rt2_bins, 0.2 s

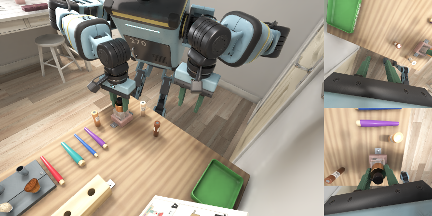R 544 70 83, 1 0 -100, -13 -99 0, 37. L 534 311 176, -1 0 -100, -16 -99 0, 42. Base. Camera 915 314 520, -69 -16 -71, -32 94 10

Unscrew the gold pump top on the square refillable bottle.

0 128 128 128 129 128 208 191 128 128 128 128 128 128 157 128 128 128
